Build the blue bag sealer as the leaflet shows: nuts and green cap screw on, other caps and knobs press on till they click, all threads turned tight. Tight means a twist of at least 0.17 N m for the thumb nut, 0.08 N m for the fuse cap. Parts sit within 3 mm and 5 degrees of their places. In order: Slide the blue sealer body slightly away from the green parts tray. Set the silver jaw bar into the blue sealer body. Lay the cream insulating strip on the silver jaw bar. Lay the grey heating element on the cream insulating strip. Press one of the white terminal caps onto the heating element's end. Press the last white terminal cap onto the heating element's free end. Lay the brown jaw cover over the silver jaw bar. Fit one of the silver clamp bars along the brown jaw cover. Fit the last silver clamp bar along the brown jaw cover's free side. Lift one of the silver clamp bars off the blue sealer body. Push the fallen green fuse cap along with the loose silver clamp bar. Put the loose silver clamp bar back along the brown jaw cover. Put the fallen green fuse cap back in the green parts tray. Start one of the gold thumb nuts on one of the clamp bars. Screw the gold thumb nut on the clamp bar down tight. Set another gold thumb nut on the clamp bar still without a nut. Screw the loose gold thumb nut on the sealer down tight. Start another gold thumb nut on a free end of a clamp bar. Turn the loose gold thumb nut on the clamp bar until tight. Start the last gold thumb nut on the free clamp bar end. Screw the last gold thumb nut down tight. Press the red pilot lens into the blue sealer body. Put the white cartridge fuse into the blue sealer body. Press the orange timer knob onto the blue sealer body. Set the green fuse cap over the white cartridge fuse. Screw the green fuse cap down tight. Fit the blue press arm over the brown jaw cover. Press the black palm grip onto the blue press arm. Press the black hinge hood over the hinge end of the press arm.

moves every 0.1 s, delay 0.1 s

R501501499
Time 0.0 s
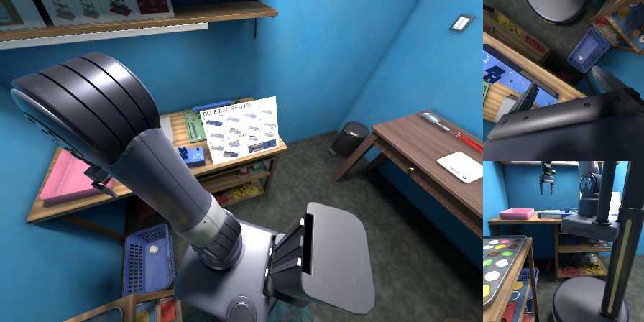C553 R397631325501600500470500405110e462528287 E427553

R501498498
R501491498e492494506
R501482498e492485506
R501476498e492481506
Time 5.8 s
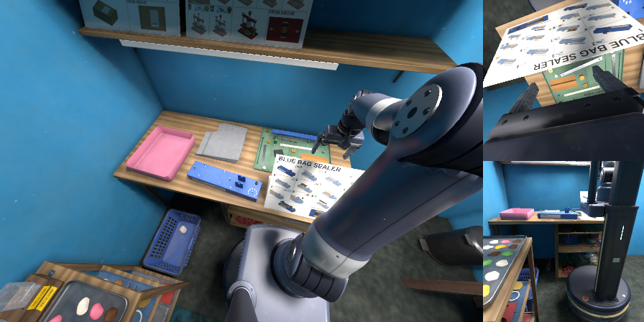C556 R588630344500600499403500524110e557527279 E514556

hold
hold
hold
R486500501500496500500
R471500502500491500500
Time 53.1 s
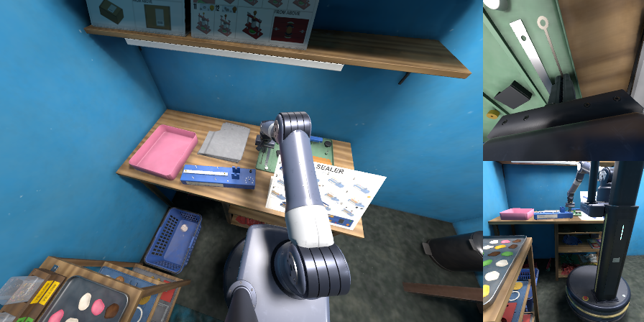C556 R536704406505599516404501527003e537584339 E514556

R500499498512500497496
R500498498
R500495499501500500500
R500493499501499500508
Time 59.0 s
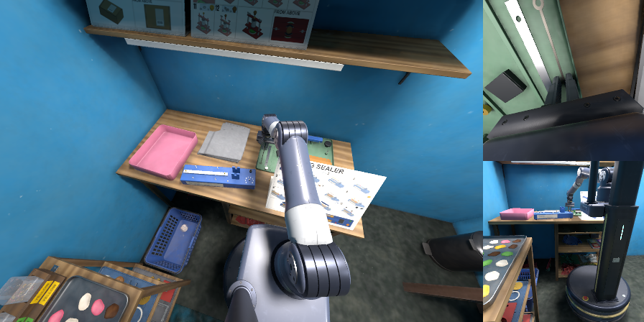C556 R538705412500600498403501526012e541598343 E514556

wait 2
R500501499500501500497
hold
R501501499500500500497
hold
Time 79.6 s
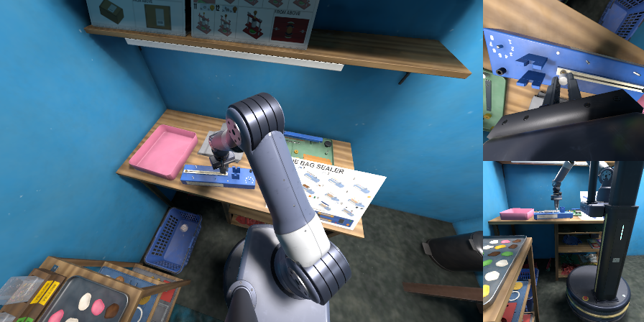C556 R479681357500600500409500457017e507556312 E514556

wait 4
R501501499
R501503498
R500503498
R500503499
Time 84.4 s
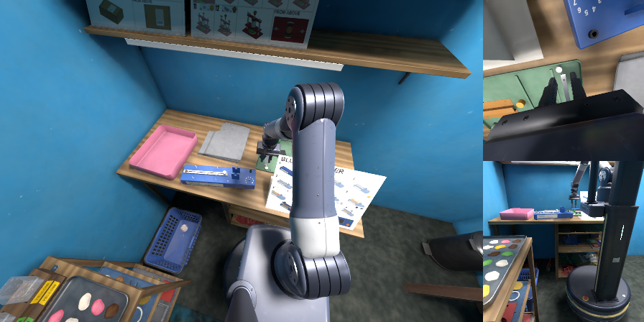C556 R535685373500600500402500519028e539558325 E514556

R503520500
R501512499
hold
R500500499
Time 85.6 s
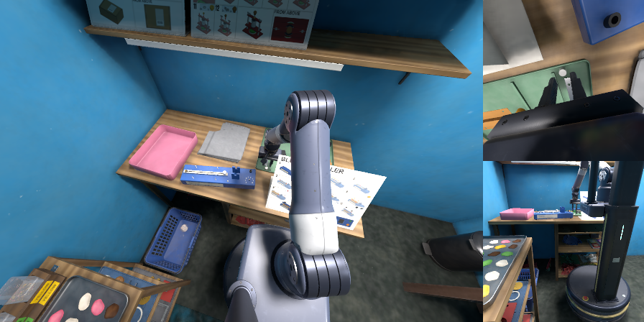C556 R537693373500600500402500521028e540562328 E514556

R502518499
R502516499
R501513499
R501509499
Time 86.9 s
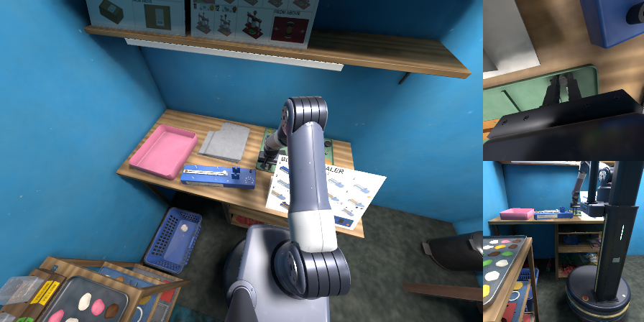C556 R537702373500600500402500521017e540569332 E514556

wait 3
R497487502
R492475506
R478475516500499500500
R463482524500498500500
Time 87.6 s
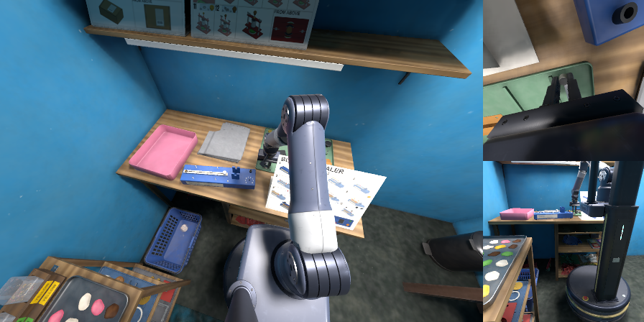C556 R535696375500600500402500521018e537566330 E514556

R449487525500498500500
R441488518500498500500
R437489506500498500500
R435489495501498501500
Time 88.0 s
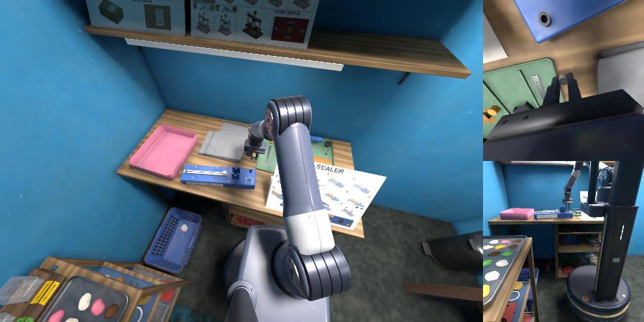C556 R512690385501600500402501518017e523569329 E514556

R435489486501498501500
R435489481500498501500
R437489479500498501500
R437489478500497501500
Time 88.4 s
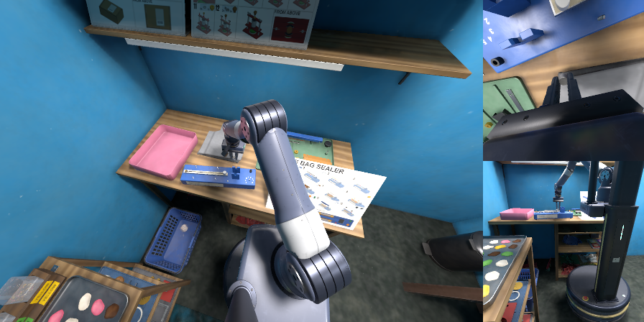C556 R484686379500600500401500515017e508568323 E514556

R437489477
R438490478500498500500
R440490478500498500500
R442490479500498501500
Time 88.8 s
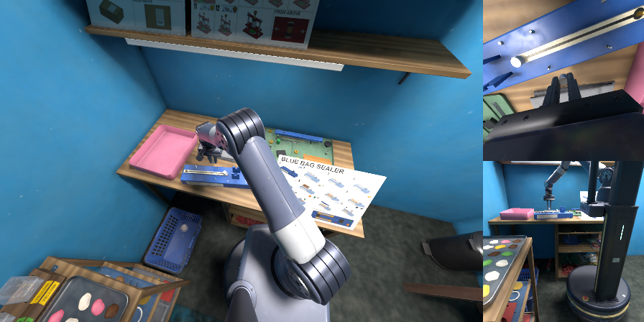C556 R457682371501600500401501512017e494571316 E514556

R449491482500498501500
R455494483
R463496486500499500500
R471498489
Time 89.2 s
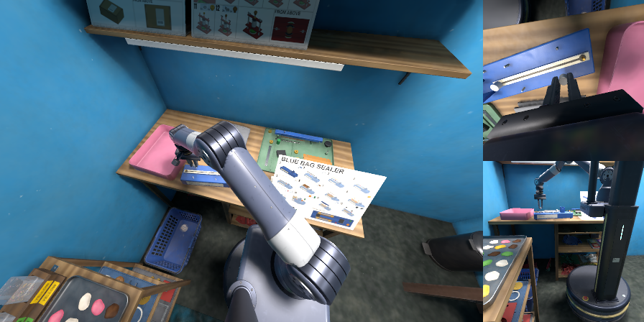C556 R435679363500600500400500510017e485577311 E514556

R480502493500499501500
R489505495
R496503497
hold
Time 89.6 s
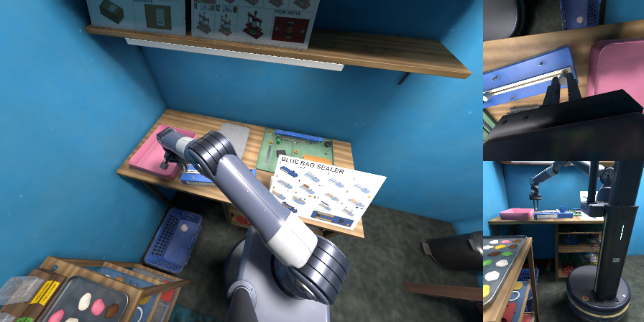C556 R427680361500600500400500509017e482580310 E514556

R501499500
hold
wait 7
R501502499
R501504500
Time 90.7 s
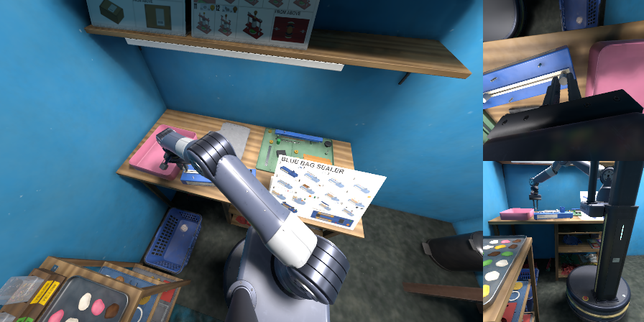C556 R427680361500600500400500509017e482581310 E514556

R500504500
R500502500
R501503499
R501504499
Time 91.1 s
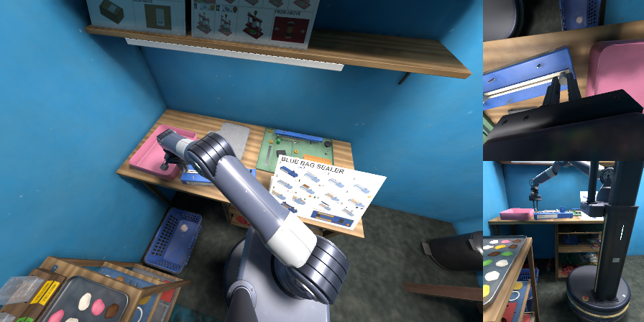C556 R427682361500600500400500509017e482582311 E514556

hold
hold
R500502500
R500501500
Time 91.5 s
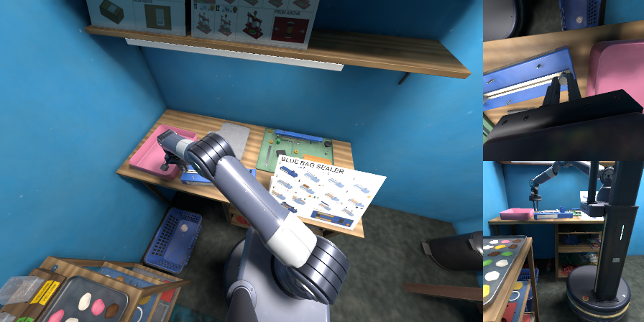C556 R427683361500600500400500509017e481582311 E514556

hold
R500500498
hold
R501500497
R502500497499500500500
R502500498
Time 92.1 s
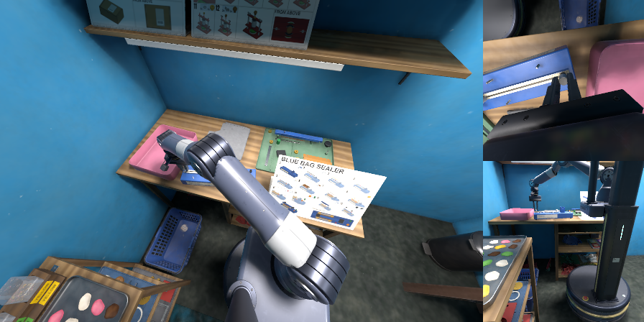C556 R427683361500600501400500509017e481582311 E514556

hold
R502500499
hold
R501500500
hold
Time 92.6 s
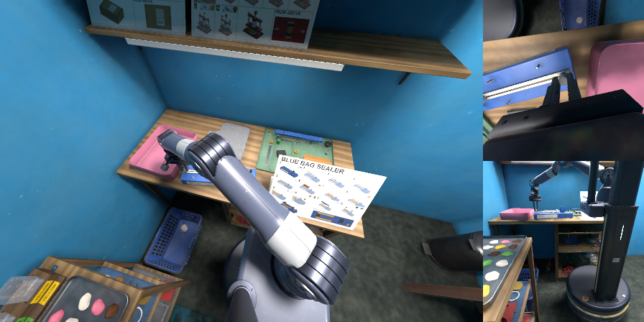C556 R427683361500600500400500509017e481582311 E514556

R500500500
R500499499
R501499498
hold
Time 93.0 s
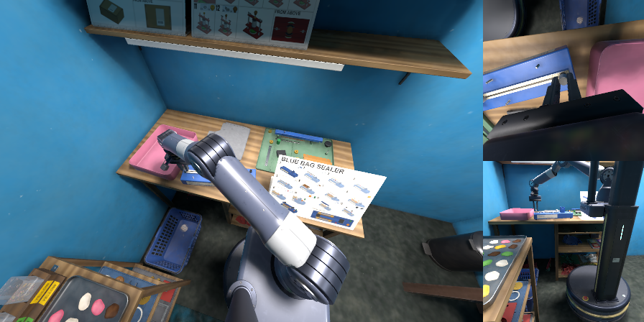C556 R427683361500600500400500509017e481583311 E514556

R501500498
hold
hold
R501504499
R501507499
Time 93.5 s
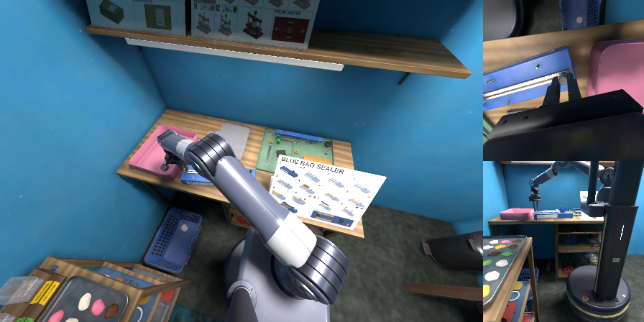C556 R427684361500600500400500509017e481583311 E514556

R501509499
R501508499
R501512499
R501515499
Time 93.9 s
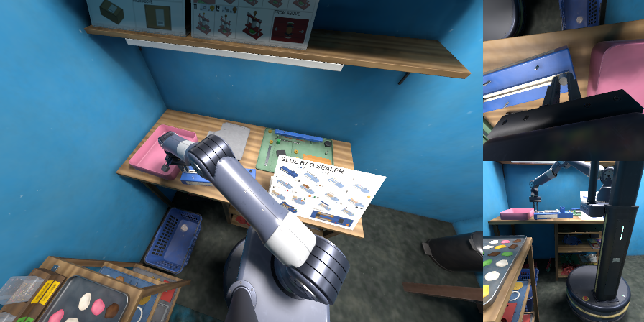C556 R427686362500600500400500509017e480585312 E514556

R501515499
hold
hold
R501509498
R501503498
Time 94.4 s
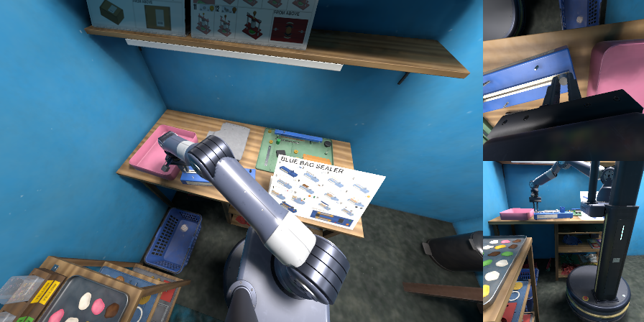C556 R426685362500600500400500509017e480585312 E514556

R501500498
R501498498
hold
hold
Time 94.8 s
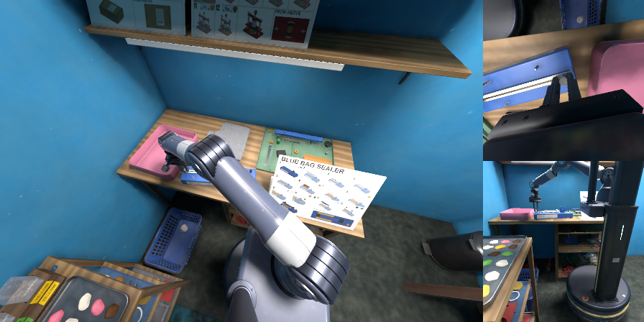C556 R427685361500600500400500509017e481584311 E514556

R501498499500500500520
hold
hold
hold
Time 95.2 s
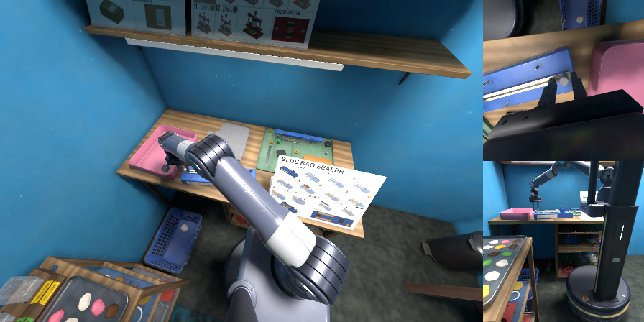C556 R427685361500600500400500509037e481584311 E514556

hold
hold
R503492500
R508480500500502500500
R521477503500506500500
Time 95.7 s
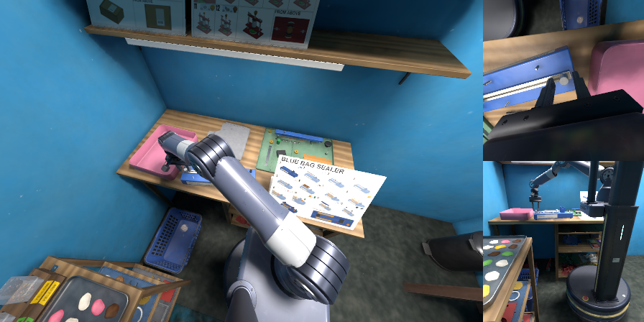C556 R428683361500600500400500509037e482581311 E514556

R541487508500512500500
R557498512500516500500
R565502513500518500500
R568503513500519500500
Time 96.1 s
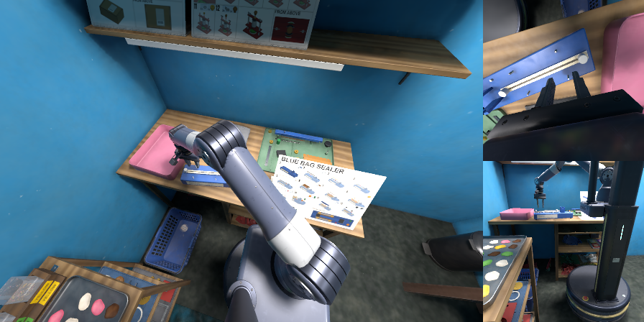C556 R446679365500600500404500527037e493569314 E514556

R569503514500519500500
R570503514500519500500
R569502513500519500500
R569502513500519499500
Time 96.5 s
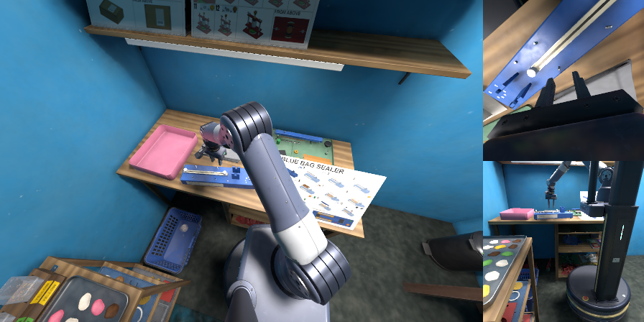C556 R476680371499600500416500554037e509561319 E514556

R569503513500519499500
R568503513500519500500
R570503512500519500500
R570503511500519499500
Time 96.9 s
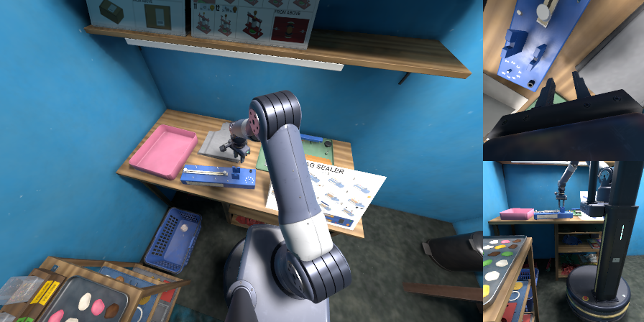C556 R505681376499600500435500576037e525559323 E514556

R569503509500519499500
R569503508500519500500
R570503507500519500500
R571503507500519499500
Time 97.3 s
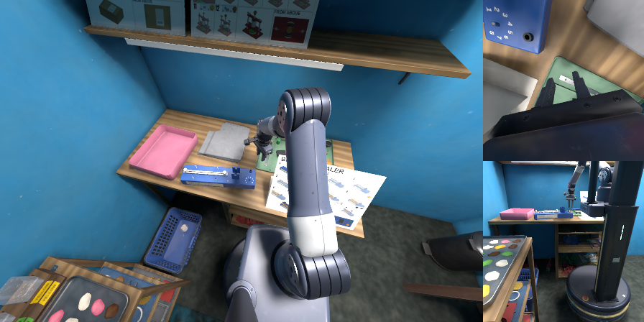C556 R535683380499600500459500591037e541560326 E514556

R570503506500519499500
R570502505501519500500
R570502504501519500500
R569502504500518499500
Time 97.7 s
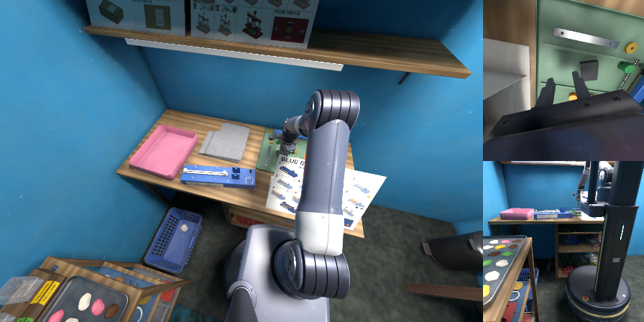C556 R565685383499600500486500599037e558563327 E514556

R568503504500518499500
R561503503500517500500
R555502503500515500500
R546502503500513499500
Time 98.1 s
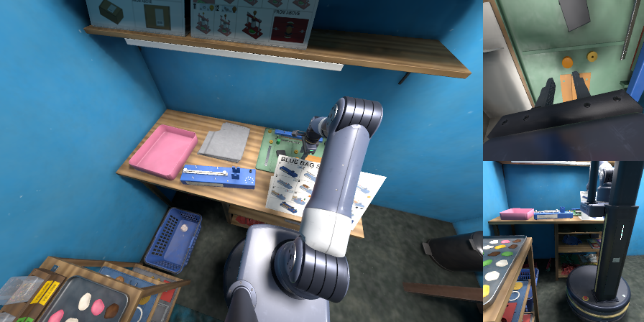C556 R593686385499600500513500599037e573570327 E514556

R538504502500511499500
R528506501501508499500
R517507500501504500500
R509506500500502500500
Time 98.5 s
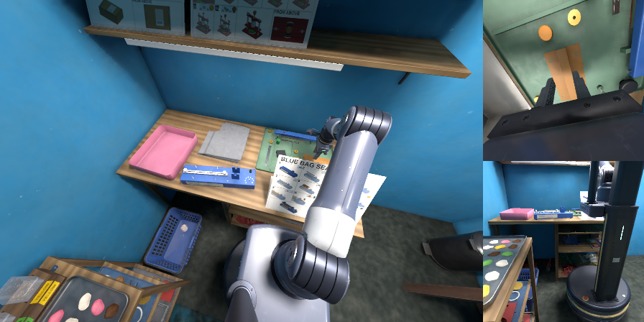C556 R607688386500600500527500596037e580576327 E514556

hold
hold
hold
hold
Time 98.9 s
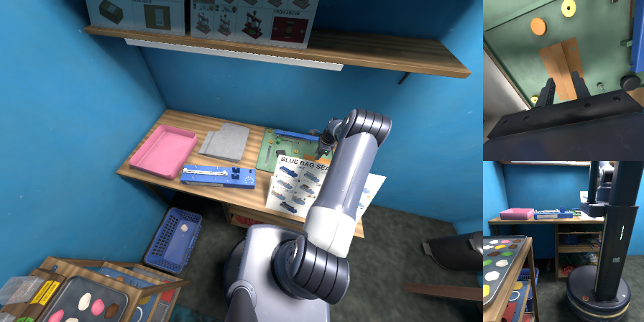C556 R609690386500600500528500596037e580577328 E514556

hold
R499499499
hold
hold
R499500500
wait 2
R500499499
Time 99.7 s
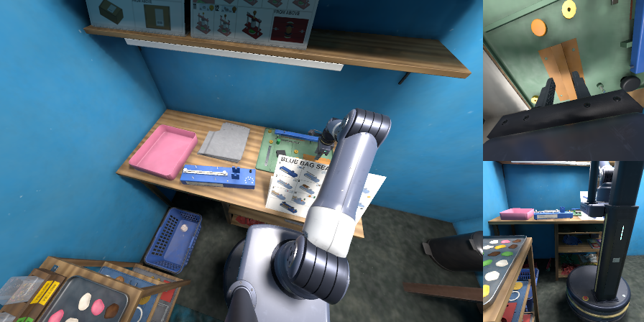C556 R609690386500600500528500596037e580577328 E514556

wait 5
R499510499
R499522500
R499527500500499500500
R499524500
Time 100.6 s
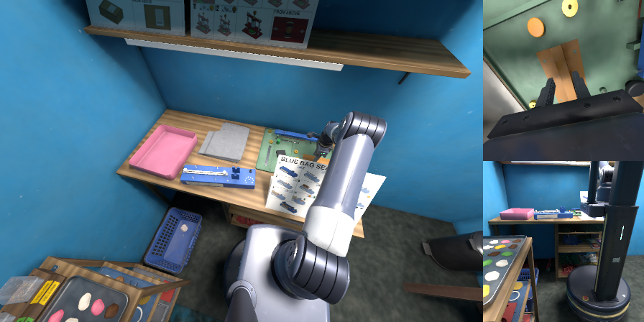C556 R608698386500600500527501596037e581582330 E514556

R499519500
R500513500
R500506499
hold
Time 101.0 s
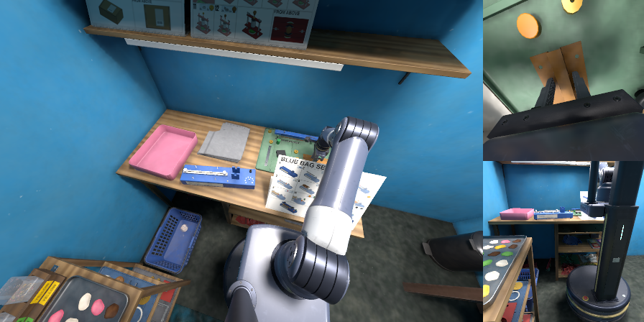C556 R608704386500600500527500596037e582587331 E514556

hold
R500499499500500500463
hold
hold
hold
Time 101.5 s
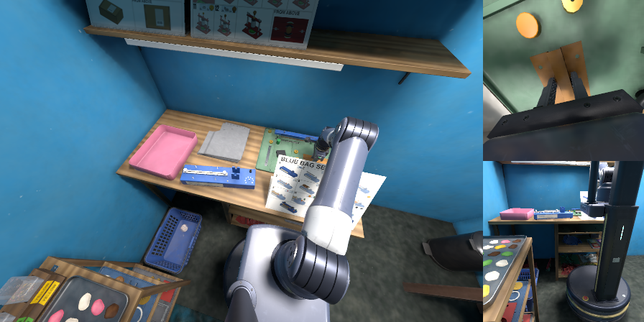C556 R608704386500600500527500596023e582587331 E514556

hold
hold
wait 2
R496486500
R489474500
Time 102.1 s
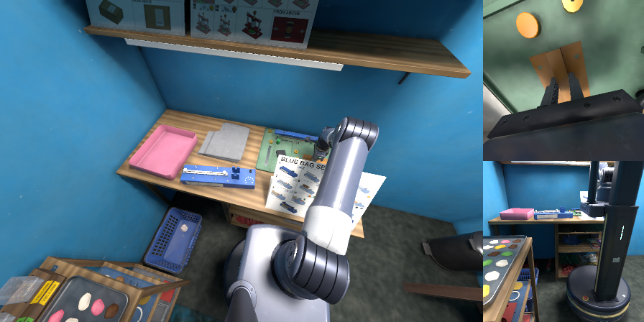C556 R608702386500600500527500596022e581585331 E514556

R471473500501499500500
R453481500500498500500
R439485501500498500500
R434486502500498500500
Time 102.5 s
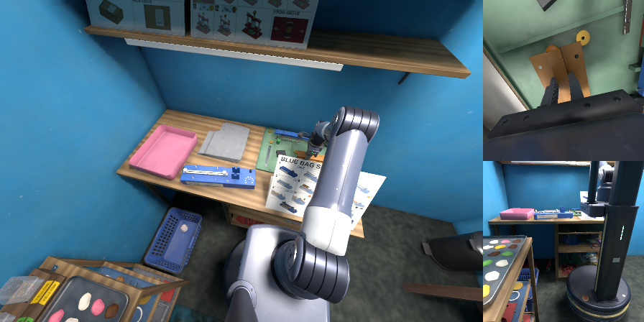C556 R590693387500600500525500597022e570574331 E514556

R432486501500498500500
R433486501500498501500
R432486501500498501500
R433487501500498501500
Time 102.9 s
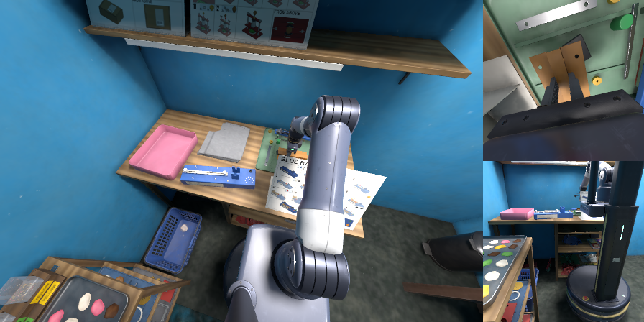C556 R560687388500600500522500597022e553567330 E514556

R433487500500497501500
R432486500
R432486497500498500500
R432486493500498500500
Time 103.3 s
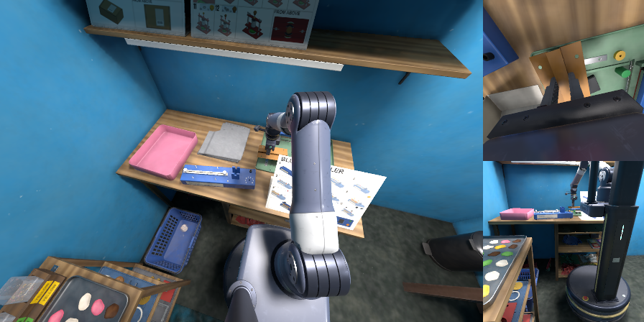C556 R531682388500600500519500598022e537563328 E514556

R434485489500498501500
R434485486500498501500
R435486482500497500500
R436486478500497500500
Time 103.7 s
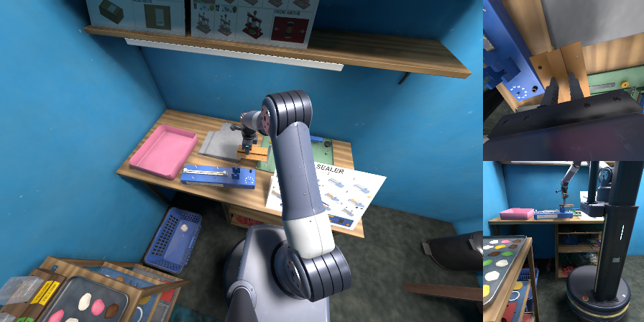C556 R503676383501600500515500599022e521560323 E514556

R438486475500498501500
R439486472500498501500
R438486471500498501500
R438486471500498500500
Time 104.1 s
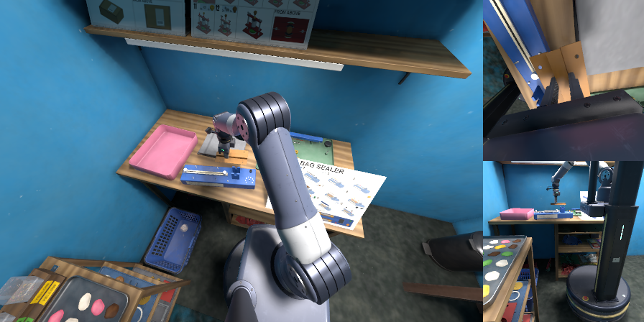C556 R475670372500600500512499599022e508558315 E514556

R441490472499498500500
R445496474499498501500
R455510479500498501500
R467523484
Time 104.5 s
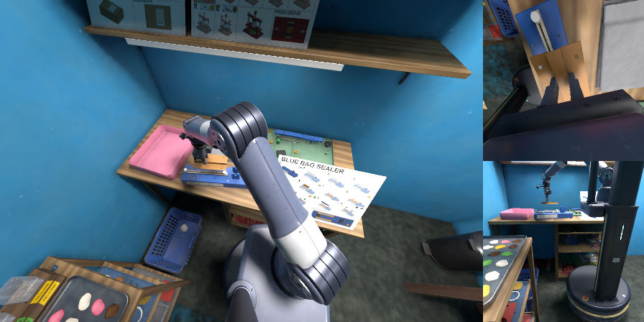C556 R452669362500600500509500600022e496561310 E514556

R481530491500499501500
R492530496
R499524499
R501517499
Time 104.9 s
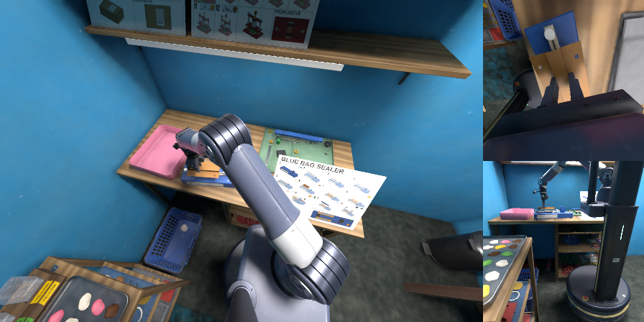C556 R447682360500600500509500600022e491569311 E514556

R501508499
hold
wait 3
R502499500
hold
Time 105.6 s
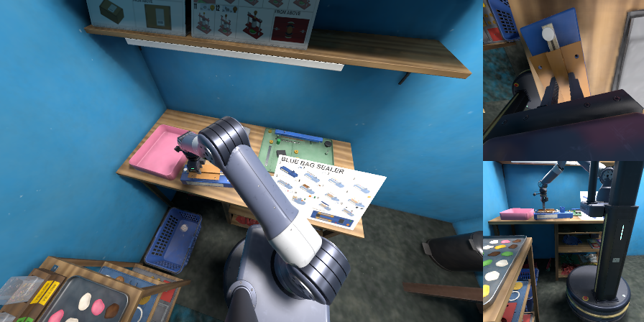C556 R447684360500600500508500600022e490570312 E514556

hold
R501498499
hold
hold
hold
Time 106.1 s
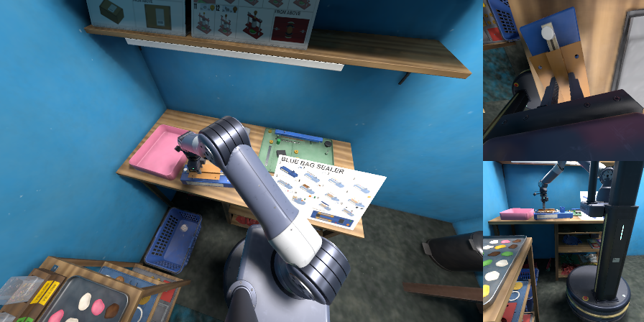C556 R447684360500600500508500600022e490570312 E514556

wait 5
R500501499500500499500
R500503499501500498500
R500503499
R501503499
R501503499
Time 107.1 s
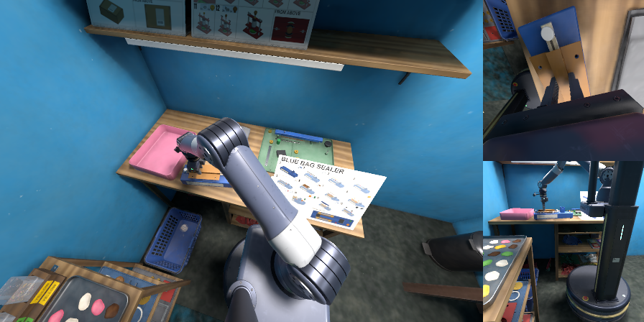C556 R447685360502600501508499600022e490571312 E514556

R501504499
hold
hold
hold
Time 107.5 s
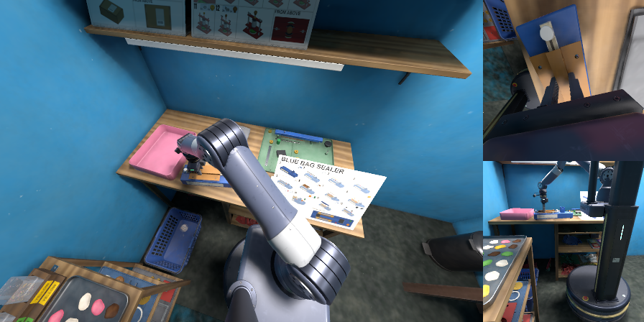C556 R447687360502600501508499600022e489572312 E514556

R501503499
R501507499
R501507500
R501504500
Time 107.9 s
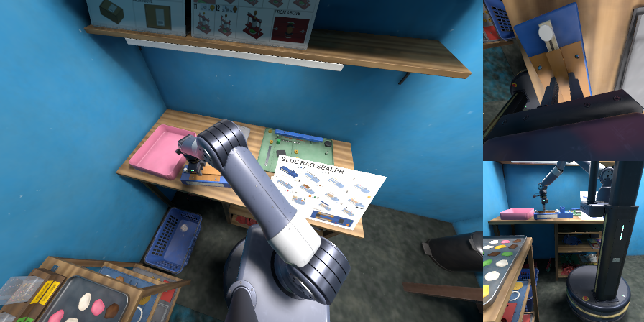C556 R447689360502600501508499600022e489574313 E514556

R501502499
hold
hold
R501500499500500499510
